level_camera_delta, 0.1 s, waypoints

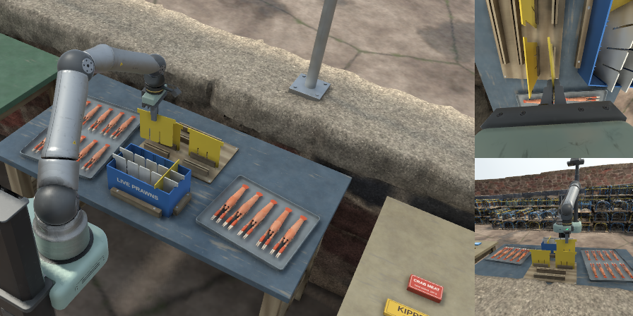R -176 1211 1532, 0 100 0, -33 0 -94, 2. Base. Camera 1401, 7 67 74, 99 -11 0

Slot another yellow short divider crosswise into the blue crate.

R491471482500473500498 B500500500
